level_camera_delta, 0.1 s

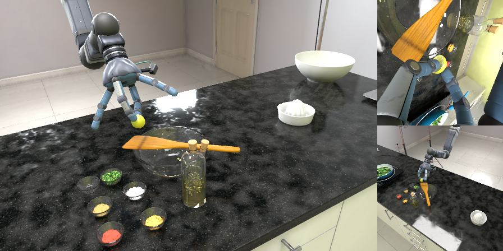R -146 345 684, 31 77 -56, -25 -50 -83, 9, tips 0 -12 147, 115 0 128, 0 13 148, -116 0 128. Base. Camera 512, -2 48 88, 100 3 0

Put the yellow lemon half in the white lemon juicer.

R547496529499492497491t500502499i500500500m500496499r500500499 B500500500
